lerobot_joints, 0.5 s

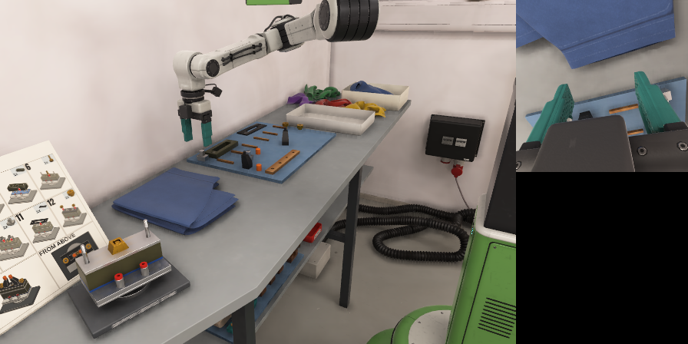R joints 48 81 -106 124 73 -82 -6, 763 52 1000, 0 0 -100, 100 -10 0, 71. Torso joints 551. Base. Camera 36 898 1397, 47 -77 -42, -86 -51 -3
{"j1.pos": 47.7, "j2.pos": 80.7, "j3.pos": -106.4, "j4.pos": 123.8, "j5.pos": 73.2, "j6.pos": -82.0, "j7.pos": -5.7, "grip.pos": 76, "t1.pos": 551.1, "forward.pos": 0.0, "left.pos": 0.0, "turn_left.pos": 0.0}

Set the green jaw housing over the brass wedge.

{"j1.pos": 57.4, "j2.pos": 82.5, "j3.pos": -107.7, "j4.pos": 113.8, "j5.pos": 75.8, "j6.pos": -77.5, "j7.pos": -28.4, "grip.pos": 76, "t1.pos": 551.7, "forward.pos": 0.1, "left.pos": -0.1, "turn_left.pos": 0.0}
